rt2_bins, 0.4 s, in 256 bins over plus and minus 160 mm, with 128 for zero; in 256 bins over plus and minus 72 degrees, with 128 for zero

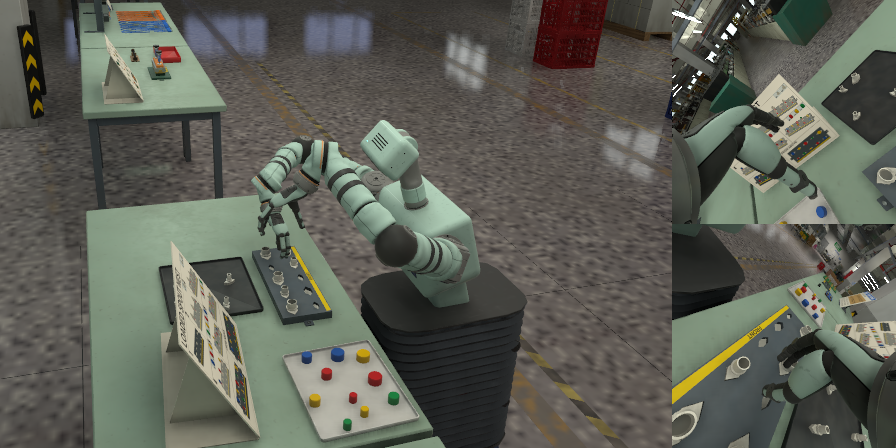R 446 -160 78, -2 1 -100, -6 100 1, 37, tips 13 14 105, 18 64 106, 4 63 106. L 522 121 302, 0 0 -100, -100 0 0, 81, tips 13 10 103, 18 -89 104, 3 -90 105. Base. Camera 909 1563 1056, -31 -84 -44, -95 32 4

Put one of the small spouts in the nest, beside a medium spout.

0 203 138 129 128 127 77 133 128 128 128 128 128 128 128 128 128 128 128 128 128 128 128 0 128 128 128 128 128 128 128 128 128 128 128 128
